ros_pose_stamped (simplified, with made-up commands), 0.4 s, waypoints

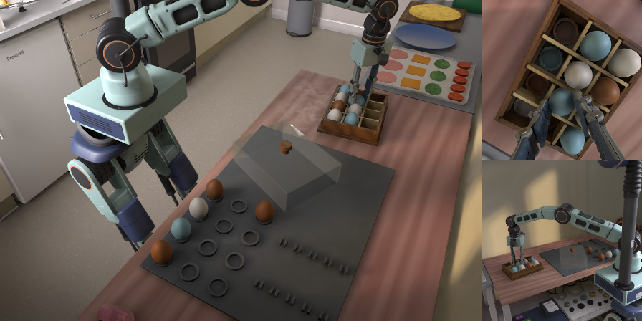R 566 427 68, 0 0 -100, -63 -78 0, 38. Base. Camera 737 -642 720, -36 65 -67, 87 49 0
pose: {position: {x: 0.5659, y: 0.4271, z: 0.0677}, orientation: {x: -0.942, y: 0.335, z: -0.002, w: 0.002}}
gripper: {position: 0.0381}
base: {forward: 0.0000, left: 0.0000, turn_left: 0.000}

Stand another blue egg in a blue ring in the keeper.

pose: {position: {x: 0.5656, y: 0.4269, z: 0.0673}, orientation: {x: -0.942, y: 0.335, z: -0.002, w: 0.002}}
gripper: {position: 0.0533}
base: {forward: 0.0003, left: 0.0001, turn_left: 0.000}
